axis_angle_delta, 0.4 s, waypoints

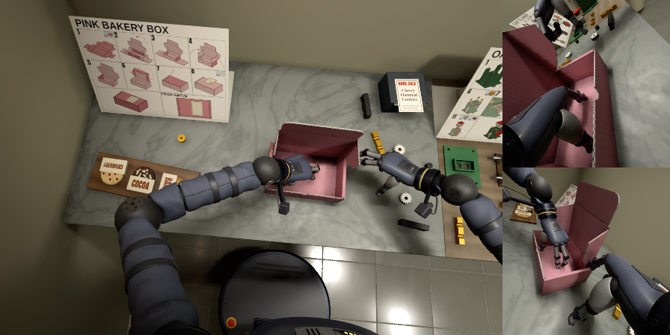R 481 -164 102, -5 36 -93, 71 67 22, 96, tips 15 -11 124, 22 103 125, 6 105 125, -10 41 66, -21 40 59. L 470 25 15, 2 -2 -100, -39 92 -2, 96, tips 14 9 124, 24 -100 126, 6 -106 124, -10 -40 61, -21 -40 55. Base. Camera 244 155 947, 26 1 -97, 10 -100 1

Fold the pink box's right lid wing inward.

right position: -0.6 5.5 0.0; rotation: 0.31 0.32 -0.89 16.2; thumb: 0.0 0.0 0.0; index: 0.4 0.1 0.0; middle: 0.0 0.0 0.0; ring: 0.0 0.0 0.0; little: -0.1 0.0 -0.1
left position: -0.2 0.3 -1.1; rotation: 0.71 0.70 0.09 1.4; gripper: 9.5; thumb: 0.1 -0.1 0.0; index: 0.0 -0.2 -0.1; middle: 0.0 0.2 0.1; ring: 0.0 -0.1 0.0; little: 0.0 0.0 0.1
base: 0.0 0.0 0.0
